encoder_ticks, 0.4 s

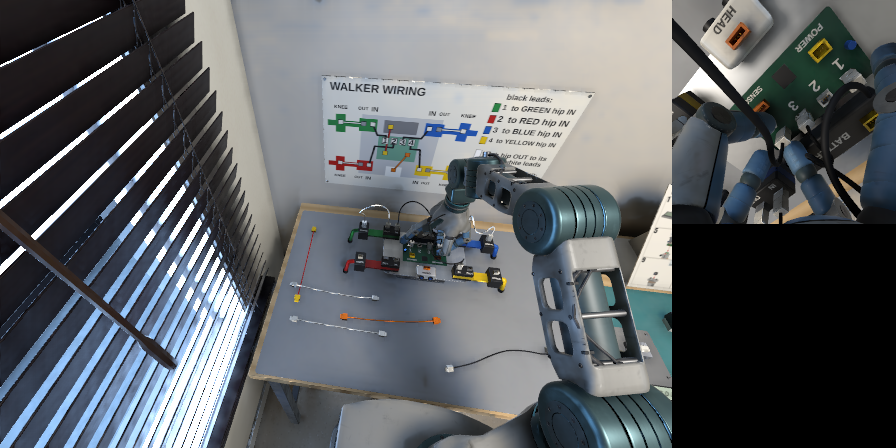R joints 57 -73 53 71 1 56 12, 622 -9 91, 0 0 -100, 100 5 0, 17, tips 0 -24 157, 104 0 152, 0 12 154, -31 0 158. Torso joints 580. Base. Camera 17 178 808, 65 13 -75, 19 -98 0
2698,1220,2646,2855,2054,2689,2189,17,0,-24,157,104,0,152,0,12,154,-31,0,158,580,0,0,2048

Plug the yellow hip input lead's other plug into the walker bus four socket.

2691,1227,2614,2854,2055,2722,2187,21,0,-24,156,104,0,152,0,17,157,-30,0,158,580,0,0,2048
